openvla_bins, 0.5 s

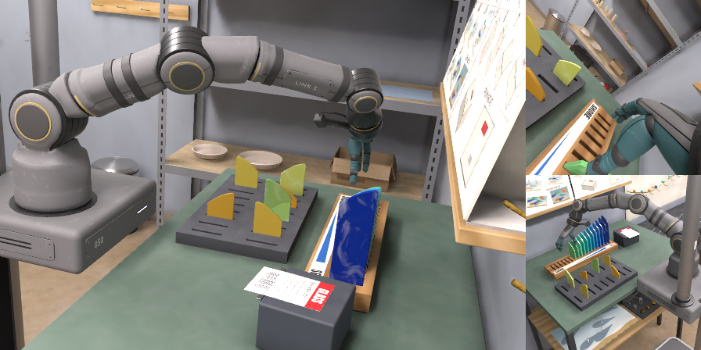R 194 -5 1143, -3 94 33, 33 -30 89, 74, tips 13 -4 104, 18 82 106, 3 83 105. Base. Camera 498, 8 -94 -34

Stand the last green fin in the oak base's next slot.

95 126 127 133 46 96 234 128 128 128 128 128 128 128 128 128 128 128 128
